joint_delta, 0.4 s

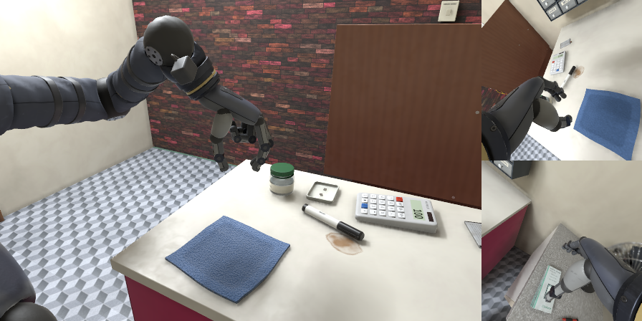R joints 106 5 -82 83 -111 93 -104, 562 78 239, 0 0 -100, 100 0 0, 96, tips 15 -12 123, 21 106 124, 4 106 125, -13 107 122, -28 104 102. L joints -35 74 58 124 60 -95 54, 389 513 142, -2 -2 -100, -76 -65 3, 39, tips 15 -20 124, 24 -73 125, 6 -73 125, -10 -40 67, -21 -39 59. Torso joints 647. Camera 654 75 376, -47 78 -41, 86 51 -2

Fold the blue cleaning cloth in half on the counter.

L482569409480451483734497t500497500i500500500m500502500r500500499l500499500
